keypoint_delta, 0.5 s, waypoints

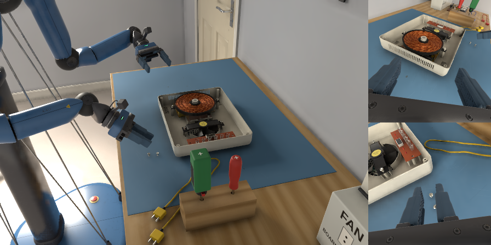R -139 622 798, 81 57 -11, -13 0 -99, 23. L -128 551 1222, 54 35 -77, -82 0 -57, 94. Base. Camera 690, -2 57 82, 100 3 0

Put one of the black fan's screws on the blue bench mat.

R574465540493501537509501536 L501499500499502501499499500 B500499500
